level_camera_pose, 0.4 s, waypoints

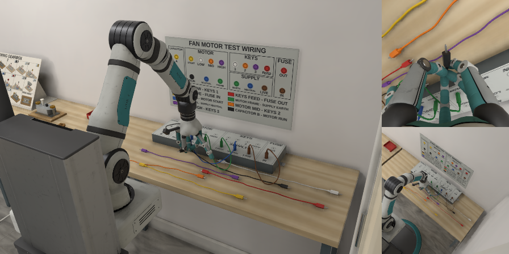R -37 754 1242, 1 100 4, 45 -4 89, 0, tips 0 -7 135, 16 -5 149, 5 4 136, -5 4 137, -112 -36 129. Base. Camera 814, -2 46 89, 100 5 0
R491689560501600504545496589000t500500500i500500500m500500500r500500500l500500500 B500500500

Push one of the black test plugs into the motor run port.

R486679561502600502548497588011t500520480i485503494m486485482r514484482
